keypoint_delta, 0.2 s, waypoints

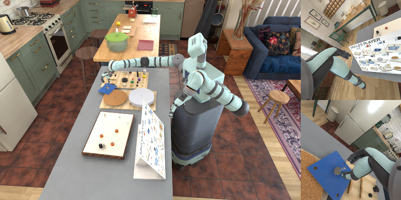R -386 988 1312, 3 100 -2, -96 3 27, 37, tips 13 15 105, 20 64 106, 6 64 105. L 150 698 674, 0 100 0, 77 0 64, 81, tips 13 10 103, 18 -89 104, 3 -90 105. Base. Camera 1089, 1 68 74, 100 -1 0

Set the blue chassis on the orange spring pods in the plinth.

R500500499504501500495501502t500500500i500501500m500500500 L500500500 B500500500
